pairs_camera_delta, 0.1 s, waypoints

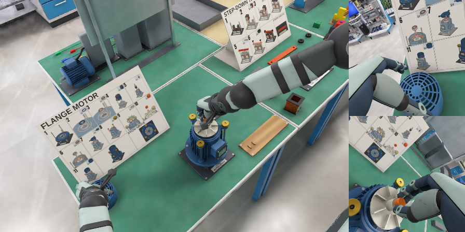R 103 13 860, 10 63 77, -50 -63 59, 11, tips 13 25 105, 20 49 106, 5 50 105, -8 35 49. L -258 244 878, 22 25 94, 95 18 -27, 81, tips 12 10 103, 20 -87 105, 5 -90 105, -8 -34 55. Base. Camera 902, -10 -63 -77

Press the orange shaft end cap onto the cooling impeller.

R: position x=+1 y=+3 z=+3 rotation rx=+0.2 ry=+0.1 rz=+0.1 grip=-11 thumb thumb_x=+1 thumb_y=+8 thumb_z=-2 index index_x=-1 index_y=-6 index_z=-2 middle middle_x=+0 middle_y=-3 middle_z=-1 ring ring_x=+0 ring_y=+1 ring_z=-1 | L: rotation rx=+0.2 ry=+0.2 rz=+0.3 thumb thumb_x=+0 thumb_y=+0 thumb_z=-1 index index_x=+0 index_y=-2 index_z=+0 middle middle_x=+0 middle_y=+1 middle_z=+0 ring ring_x=+0 ring_y=-1 ring_z=-1 | base forward=+0 left=+0 turn_left=+0.0
